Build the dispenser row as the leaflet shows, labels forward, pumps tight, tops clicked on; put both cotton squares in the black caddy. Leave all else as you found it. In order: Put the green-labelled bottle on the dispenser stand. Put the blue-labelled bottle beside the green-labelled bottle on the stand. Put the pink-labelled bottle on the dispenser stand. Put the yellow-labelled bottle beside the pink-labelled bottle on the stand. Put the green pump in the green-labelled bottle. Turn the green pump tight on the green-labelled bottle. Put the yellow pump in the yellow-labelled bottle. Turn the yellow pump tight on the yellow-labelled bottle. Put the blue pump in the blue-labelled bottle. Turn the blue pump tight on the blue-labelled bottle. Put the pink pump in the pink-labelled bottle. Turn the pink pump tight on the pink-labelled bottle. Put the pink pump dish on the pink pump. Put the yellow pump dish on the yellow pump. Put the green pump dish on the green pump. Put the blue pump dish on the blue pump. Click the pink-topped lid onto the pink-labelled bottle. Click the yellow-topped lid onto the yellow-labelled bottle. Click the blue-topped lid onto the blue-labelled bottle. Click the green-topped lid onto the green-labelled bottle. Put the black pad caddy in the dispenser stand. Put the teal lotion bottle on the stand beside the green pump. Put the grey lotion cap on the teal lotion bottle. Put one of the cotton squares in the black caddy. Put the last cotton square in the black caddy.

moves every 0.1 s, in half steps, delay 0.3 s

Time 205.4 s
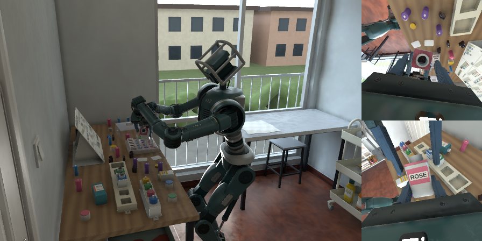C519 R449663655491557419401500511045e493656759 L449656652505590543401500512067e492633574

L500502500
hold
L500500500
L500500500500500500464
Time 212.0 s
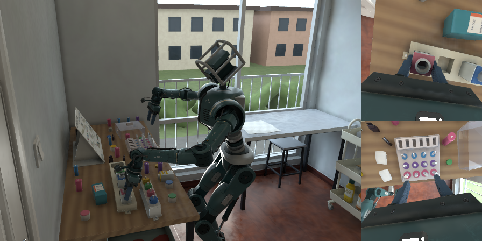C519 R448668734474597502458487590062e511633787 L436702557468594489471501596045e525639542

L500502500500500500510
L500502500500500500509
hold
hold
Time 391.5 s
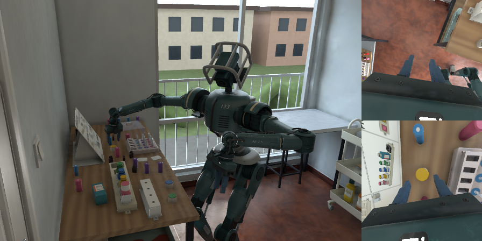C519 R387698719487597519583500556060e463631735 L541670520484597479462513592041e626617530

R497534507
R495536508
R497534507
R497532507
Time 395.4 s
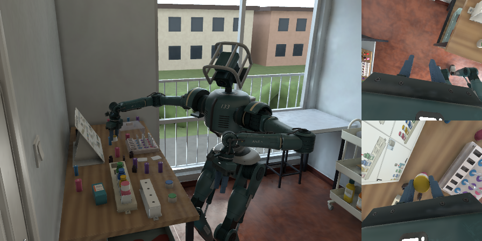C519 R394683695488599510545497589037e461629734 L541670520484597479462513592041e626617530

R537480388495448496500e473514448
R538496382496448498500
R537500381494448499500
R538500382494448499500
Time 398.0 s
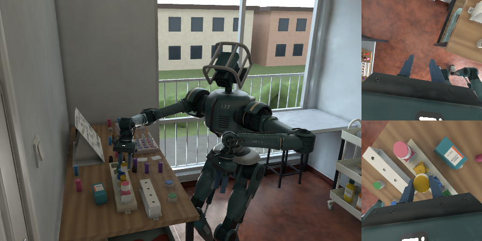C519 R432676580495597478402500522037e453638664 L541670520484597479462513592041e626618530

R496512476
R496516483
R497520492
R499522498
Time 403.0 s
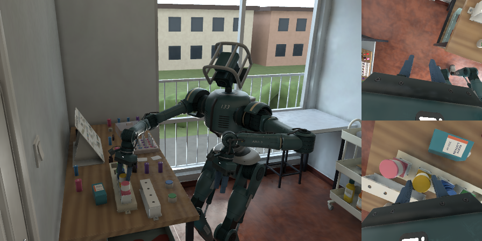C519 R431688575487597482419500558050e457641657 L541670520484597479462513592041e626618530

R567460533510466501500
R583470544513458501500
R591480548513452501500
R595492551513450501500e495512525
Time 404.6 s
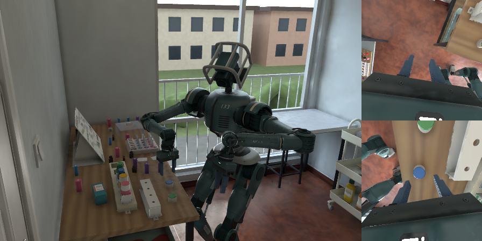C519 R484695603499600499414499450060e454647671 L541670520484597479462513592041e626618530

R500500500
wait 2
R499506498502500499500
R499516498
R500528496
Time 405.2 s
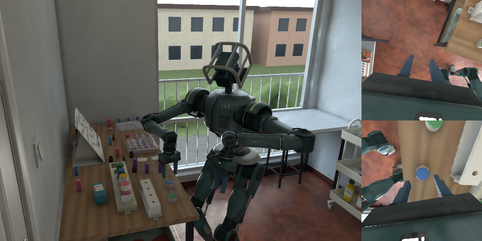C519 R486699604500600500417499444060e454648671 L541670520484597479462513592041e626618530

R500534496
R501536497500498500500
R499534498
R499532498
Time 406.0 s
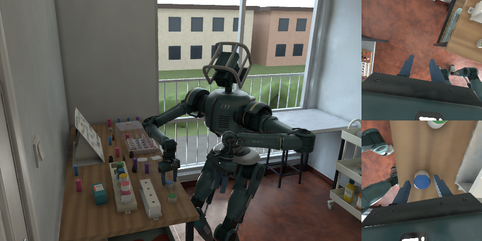C519 R486710603500600501417500444060e456652671 L541670520484597479462513592041e626618530

hold
hold
R500500500499500498465
hold
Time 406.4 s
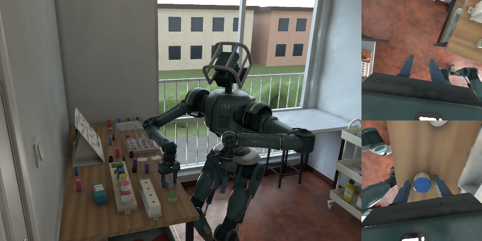C519 R486713603500600501417500444060e457654671 L541670520484597479462513592041e626618530

R500500500500500500500
hold
hold
hold
hold
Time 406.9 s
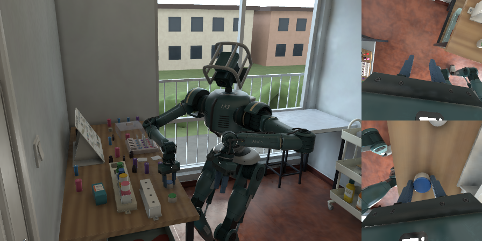C519 R486713603501600500417501444041e456654672 L541670520484597479462513592041e626618530

hold
R500490500
R497474499500502500500
R490452499500506500500
R480432499500512500500
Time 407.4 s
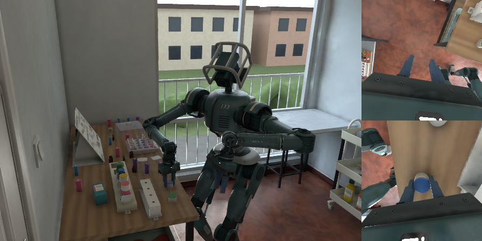C519 R486713603500600500417500444036e456654672 L541670520484597479462513592041e626618530

R462414496500522500500
R447402496502530499500
R437400495503536501500
R432406494501538502500
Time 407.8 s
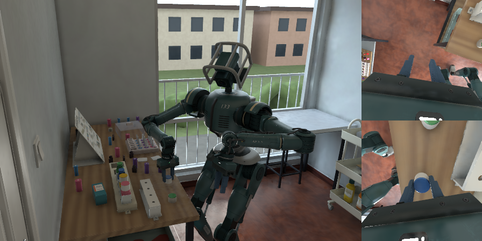C519 R484703602500600500415500448036e454650672 L541670520484597479462513592041e626618530

R419428493500538500500
R405454493500536500500
R389478491501536502500
R381494489499538503500
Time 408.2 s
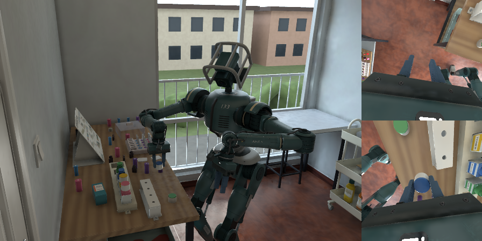C519 R471682601500600500404500471036e451640672 L541670520484597479462513592041e626618530

R383500488499536503500
R386502490499534503500
R406502492499528503500
R432504494499520503500
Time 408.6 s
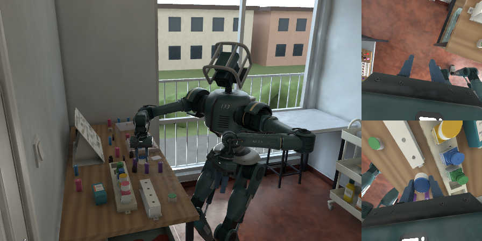C519 R448676599501600500400501499036e450634673 L541670520484597479462513592041e626618530

R463504495499510503500
R487504499
R499504498500500500500
R500504500
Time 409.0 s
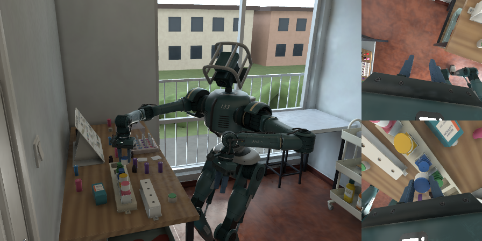C519 R428676598500600500402500520036e450632668 L541670520484596479462513592041e626618530

hold
hold
hold
R500502496
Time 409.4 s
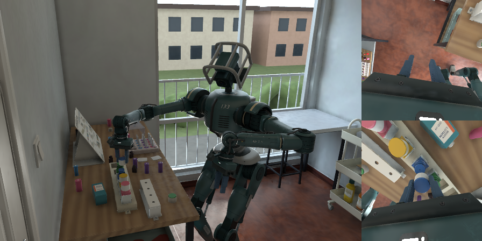C519 R426676598500600500402500522036e450632668 L541670520484597479462513592041e626618530

R500504488
R497508481
R496510479
R497512481
R497514488
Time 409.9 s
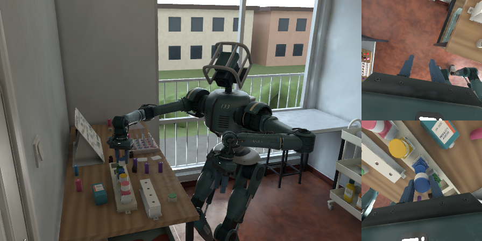C519 R426677596500600500402500522036e451632667 L541670520484597479462513592041e626618530

R498518494
R499522498
R500524500
R500524500
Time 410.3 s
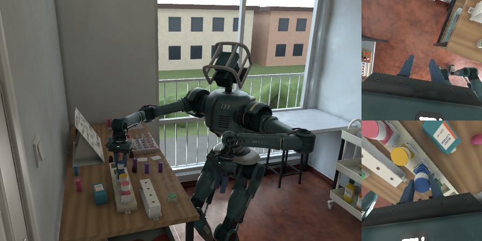C519 R426680593500600500402500522036e452632662 L541670520484597479462513592041e626618530

R500520500
R500516500500502500500
R500510500500516500500
R500508500500528500500
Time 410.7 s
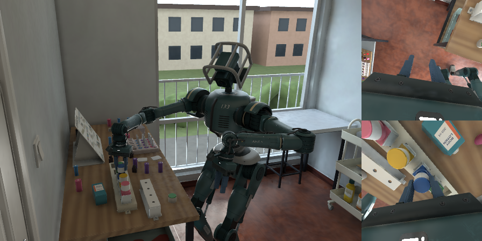C519 R425685592500600500402500522038e453634662 L541670520484597479462513592041e626618530

R500506500500534500500
R500504500500536500500
R500502500500536500500
R500502500500532500500
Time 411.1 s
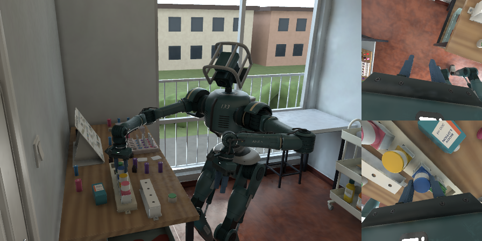C519 R425687592500600500405500532039e453636662 L541670520484597479462513592041e626618530

R500502500500520500500
hold
hold
R500506500
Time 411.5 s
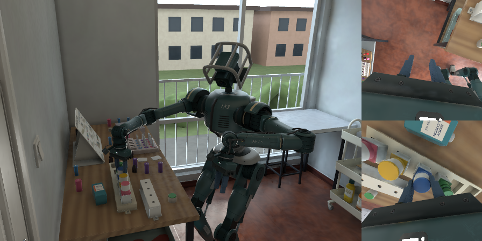C519 R425688592500600500417500555040e453636662 L541670520484597479462513592041e626618530

R500512500
R500518500
R500524500
R500524500
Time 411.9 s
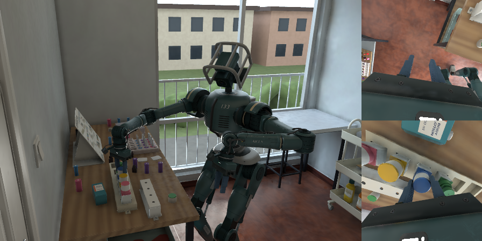C519 R425688592500600500419500558040e453636662 L542670520484596479462513592041e626618530

R500526500
R500528500
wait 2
R500522500
R500514500
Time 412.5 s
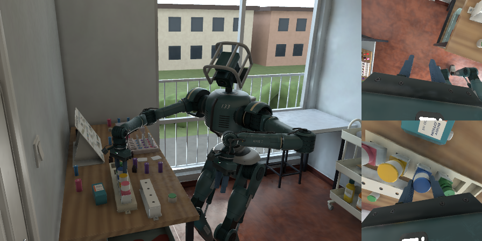C519 R425688592500600500419500558040e453636662 L542670520484596479462513592041e626617530

R500504500
R500494500
R500490500
R500486500
hold
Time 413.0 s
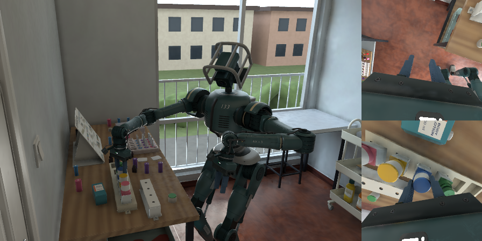C519 R425688592500600500419500558040e453636662 L541670520484597479462513592041e626618530

hold
hold
R500504500
R500508500
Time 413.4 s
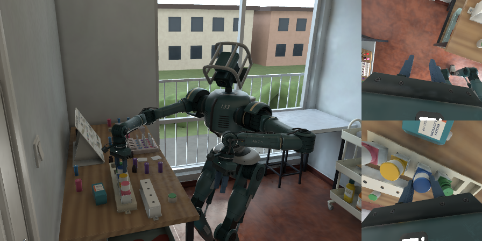C519 R425686592500600500419500558040e453635662 L541670520484597479462513592041e626618530

R500510500
R500510500
hold
R500502500500500500510
hold
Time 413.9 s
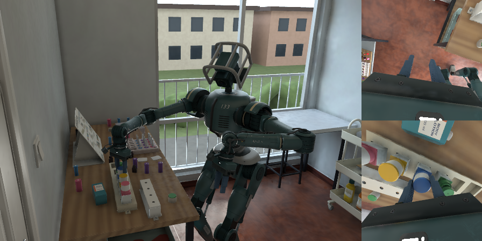C519 R425688592500600500419500558040e453636662 L541670520484597479462513592041e626618530

hold
hold
hold
hold
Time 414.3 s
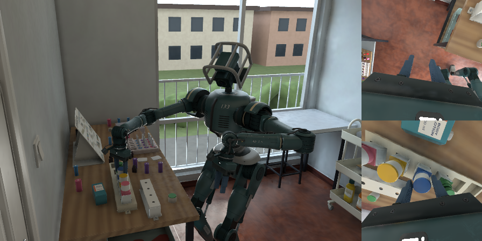C519 R425688592500600500419500558050e453636662 L541670520484597479462513592041e626618530

R500492500
R500480500
R500458500500498500500
R506444498500494500510
R522444493500486500500
R543456486500478500500
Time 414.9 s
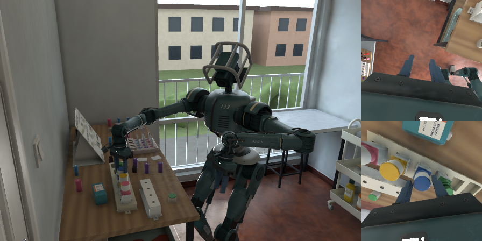C519 R425685592500600500419500558050e453635662 L541670520484597479462513592041e626618530

R569474477500472500500
R590488470500468500500
R601498468500466500500
R606502465502464499500
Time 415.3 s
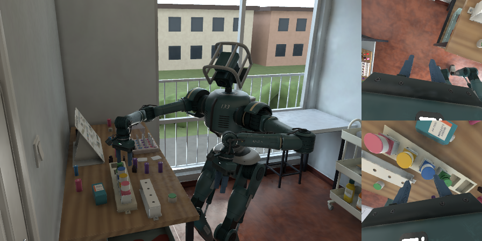C519 R432674590500600500412500547060e452631662 L541670520484597479462513592041e626618530

R609502465502464499500
R610504464499464498500e523518459
R603518467499464498500e526524459
R592534469500464500500e527522461
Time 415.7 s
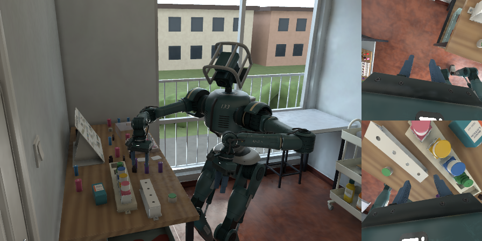C519 R454674583500600500403499523060e454632658 L541670520484597479462513592041e626618530

R578556473500464500500
R571570478499464498500
R563576480499468498500
R559572481500470500500
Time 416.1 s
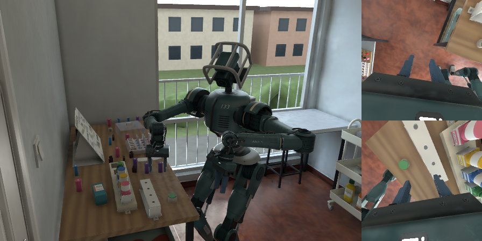C519 R475679576499600500400499495060e460636649 L541670520484597479462513592041e626617530

R545556485500478500500
R531536489500486500500
R516518495
R506508498
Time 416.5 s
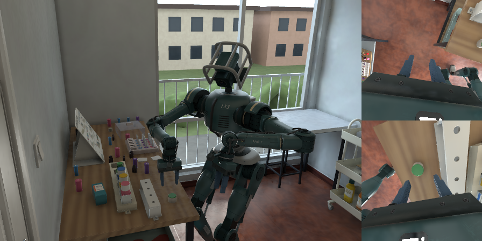C519 R488693572500600500403500474060e466643644 L541670520484597479462513592041e626617530

hold
hold
hold
R497506499499498498500
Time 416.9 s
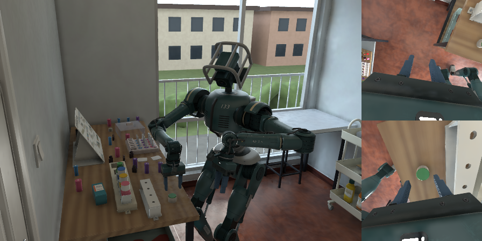C519 R492699571500600500405500468060e468646642 L541670520484597479462513592041e626617530

R496514498
R496528498
R498536497
R498538497
R499534498
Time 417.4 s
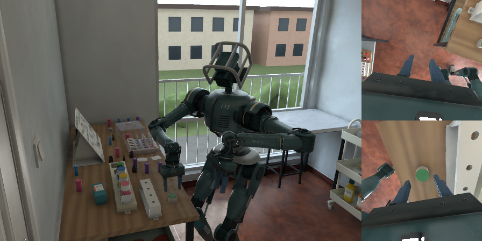C519 R491701570501600500406500467060e468646642 L541670520484597479462513592041e626617530

R499532498
R500530500
R501524502
R500514500
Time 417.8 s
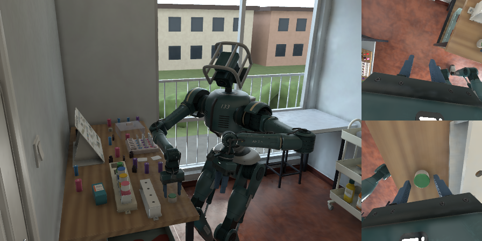C519 R491709570500600500406500467060e470649642 L541670520484597479462513592041e626617530

R500506500
hold
R500500500
hold
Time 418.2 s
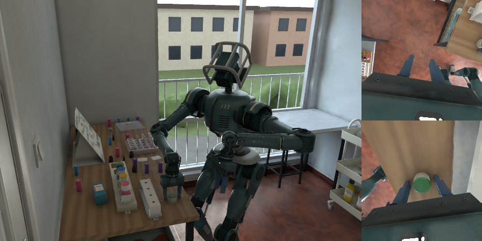C519 R491713570500600500406500467060e471651642 L541670520484597479462513592041e626617530

R500500500500500500465
hold
hold
hold
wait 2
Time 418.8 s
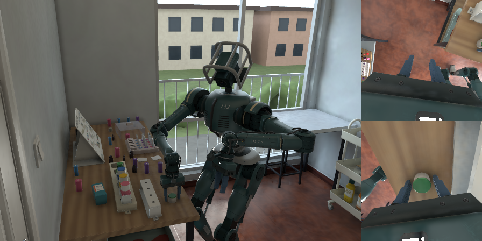C519 R491713570500600500406500467051e471651642 L541670520484597479462513592041e626617530

hold
hold
R500490500
R498476501
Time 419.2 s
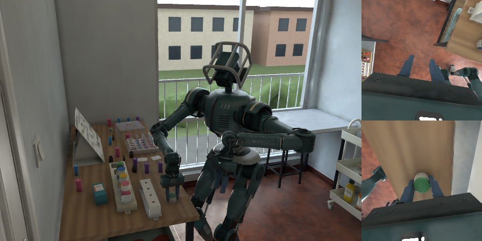C519 R491713570500600500406500467037e471651642 L541670520484597479462513592041e626617530

R491456504498502501500
R480440510500506500500
R463426524502510499500
R448414534500516500500
